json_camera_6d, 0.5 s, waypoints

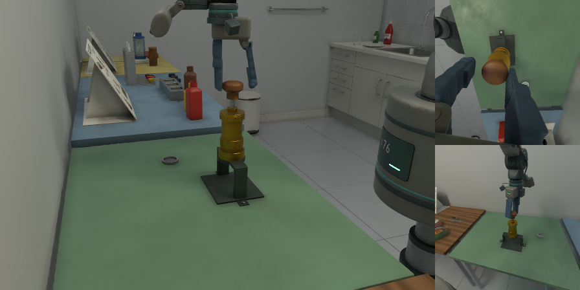R 11 -139 857, 0 93 36, -100 -2 4, 59. Base. Camera 443, 0 -93 -36
{"arm": {"position": [0.011, -0.139, 0.857], "rotation": [-0.045, 0.360, -0.932, -0.999, -0.020, 0.041], "gripper": 0.059}, "base": [0.000, 0.000, 0.000]}

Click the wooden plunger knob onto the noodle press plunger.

{"arm": {"position": [0.027, -0.216, 0.827], "rotation": [-0.046, 0.360, -0.932, -0.999, -0.021, 0.041], "gripper": 0.079}, "base": [0.000, 0.000, 0.000]}
